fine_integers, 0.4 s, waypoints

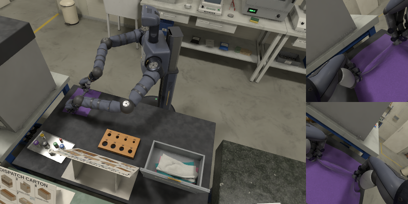R 590 132 849, 10 11 -99, 91 -41 4, 0, tips 12 43 120, 21 43 123, 2 50 125, -11 44 119, -28 49 109. L 662 270 817, -4 -12 -99, -84 54 -4, 0, tips 16 -33 124, 21 -47 125, 3 -48 125, -13 -47 121, -28 -49 109. Base. Camera 332 1229 2005, -16 -61 -77, -98 18 6
58956,13201,84926,-26002,-16769,-2181,0,1208,4297,12033,2088,4327,12312,154,5002,12510,-1125,4367,11921,-2771,4936,10947,66227,26965,81673,14648,-26715,1407,0,1578,-3338,12412,2081,-4717,12457,335,-4781,12540,-1266,-4671,12147,-2787,-4908,10949,0,0,0

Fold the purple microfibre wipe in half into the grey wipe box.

58986,13211,84860,-26004,-16768,-2170,0,1985,7455,10124,1766,2400,11147,563,3677,11767,-1136,4440,11901,-2770,4984,10902,66406,26979,83392,14660,-26690,1383,0,2172,-7771,9974,1790,-2372,11140,567,-3441,11757,-1265,-4651,12145,-2780,-4903,10949,1,0,-1
